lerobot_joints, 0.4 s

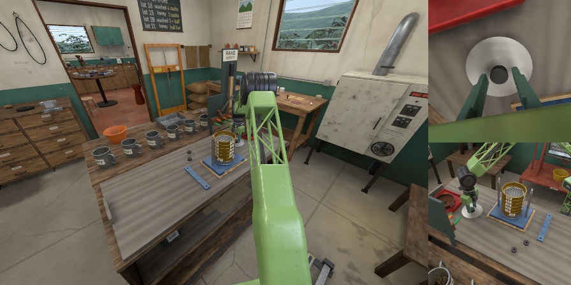R joints 10 50 78 0 52 -131, 994 -165 38, 0 0 -100, -86 -51 0, 48. Torso joints 619. Base. Head -10 33. Camera 28 179 681, 83 -15 -54, -18 -98 0
{"j1.pos": 10.0, "j2.pos": 50.0, "j3.pos": 78.2, "j4.pos": -0.1, "j5.pos": 51.9, "j6.pos": -130.6, "grip.pos": 46, "t1.pos": 619.0, "forward.pos": 0.0, "left.pos": 0.0, "turn_left.pos": 0.0, "pan.pos": -10.1, "tilt.pos": 33.0}

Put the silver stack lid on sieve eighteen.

{"j1.pos": 10.0, "j2.pos": 50.3, "j3.pos": 78.3, "j4.pos": -0.1, "j5.pos": 51.4, "j6.pos": -130.6, "grip.pos": 46, "t1.pos": 619.0, "forward.pos": 0.0, "left.pos": 0.0, "turn_left.pos": 0.0, "pan.pos": -10.1, "tilt.pos": 33.0}
